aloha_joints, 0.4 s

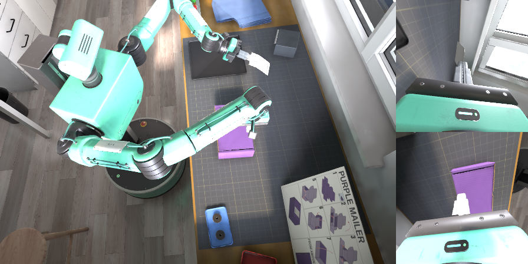R joints 115 1 -108 56 120 -91 -60, 681 46 201, -1 0 -100, -93 -37 1, 0. L joints 92 88 -95 130 22 -49 -14, 590 433 154, 94 8 -33, 33 4 94, 0. Torso joints 477. Base. Camera 700 -398 1101, -21 37 -90, 94 33 -8
[1.611, 1.534, -1.652, 2.273, 0.390, -0.861, -0.247, 0.00, 2.002, 0.013, -1.879, 0.982, 2.096, -1.582, -1.048, 0.00, 0.477, 0.000, 0.000, 0.000]

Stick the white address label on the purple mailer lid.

[1.655, 1.275, -1.715, 2.416, 0.257, -1.240, -0.028, 0.00, 2.002, 0.013, -1.878, 0.982, 2.095, -1.582, -1.048, 0.00, 0.477, 0.000, 0.000, 0.000]
